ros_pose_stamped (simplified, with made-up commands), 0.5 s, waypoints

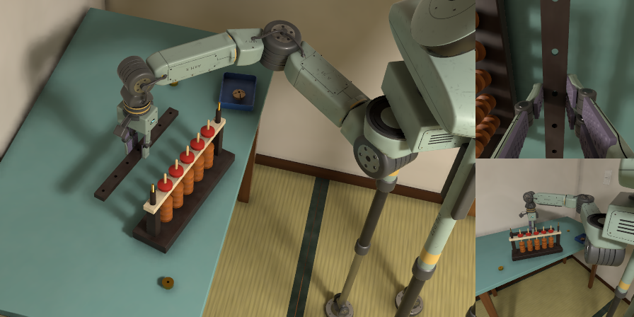R 761 -233 859, 1 0 -100, 76 -65 1, 27. Base. Camera 886 1045 2300, -19 -63 -75, -98 21 7
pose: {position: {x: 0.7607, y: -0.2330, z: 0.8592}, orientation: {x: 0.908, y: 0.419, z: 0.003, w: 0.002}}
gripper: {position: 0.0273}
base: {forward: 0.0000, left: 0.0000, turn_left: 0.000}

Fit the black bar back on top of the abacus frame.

pose: {position: {x: 0.7036, y: -0.1878, z: 0.9956}, orientation: {x: 0.908, y: 0.419, z: 0.001, w: 0.000}}
gripper: {position: 0.0146}
